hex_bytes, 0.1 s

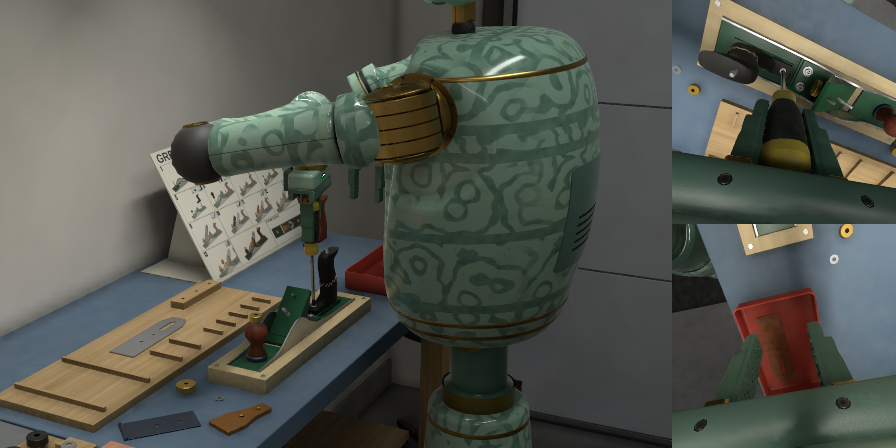R 60 525 1880, -1 100 -1, -89 -1 45, 42. L -44 546 1702, 1 100 1, -27 1 -96, 29. Base. Camera 1616, 0 30 95, 100 0 0

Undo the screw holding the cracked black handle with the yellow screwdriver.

8008008008008008009DC8098067FF8087FF54DD3F800800800
